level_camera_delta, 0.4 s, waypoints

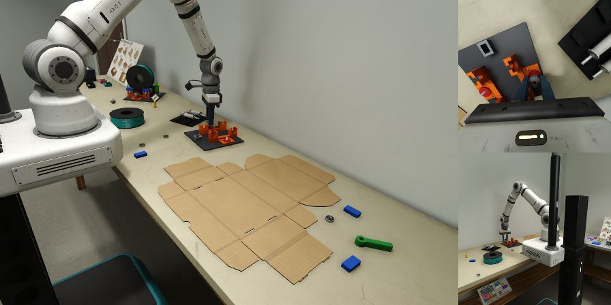R -58 426 1101, 0 100 0, -31 0 95, 24. Base. Camera 1294, 2 46 89, 100 -5 0

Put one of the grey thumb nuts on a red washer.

R500508500499499500476 B500500500
